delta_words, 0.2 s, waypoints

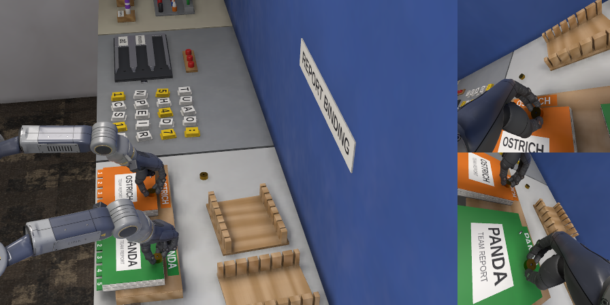R -182 1204 1253, 0 100 0, 57 0 82, 17, tips 15 31 124, 25 63 126, 6 63 125, -9 40 60, -21 40 54. L -219 1204 1511, 0 100 -1, -81 -1 -58, 17, tips 16 -30 124, 24 -62 126, 6 -62 125, -10 -40 60, -21 -40 54. Base. Camera 2135, 0 58 81, 100 0 0

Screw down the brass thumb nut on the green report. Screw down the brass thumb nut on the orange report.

R up 1 cw 23 close 15t502514496i498491498m500494497r500501498l500501499 L up 1 away 1 cw 23 close 14t500492498i499506498m500505498r500499498l500499498 B500500500
